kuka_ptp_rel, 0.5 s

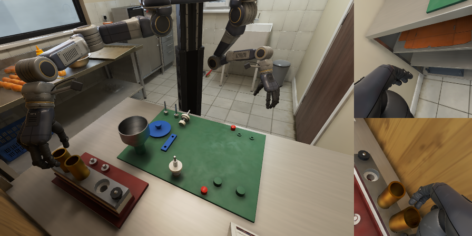R joints 80 85 -90 58 93 -50 -13, 514 -614 967, 1 -1 -100, 98 -21 1, 54, tips 15 12 124, 24 81 125, 6 81 125, -10 40 66, -22 39 60. L joints 18 -23 9 129 18 -77 -25, 302 269 833, -9 0 -100, -100 0 9, 96, tips 15 12 123, 21 -106 124, 4 -106 125, -13 -107 122, -28 -104 102. Torso joints 593. Base. Camera 898 -341 1321, -76 17 -63, 26 96 -6

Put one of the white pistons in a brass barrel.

R: PTP_REL {A1 -0.07, A2 7.17, A3 -1.54, A4 8.84, A5 -0.10, A6 -1.48, A7 11.45}
R: GRIP(56.7)
R: SET_thumb({thumb_x -0.1, thumb_y -2.0, thumb_z 0.0})
R: SET_index({index_x 0.0, index_y 2.4, index_z 0.1})
R: SET_middle({middle_x 0.0, middle_y 1.9, middle_z 0.0})
L: PTP_REL {A1 -0.01, A2 0.32, A3 0.07, A4 0.33, A5 -0.02, A6 -0.65, A7 0.12}
SET_torso({t1 -2.5})
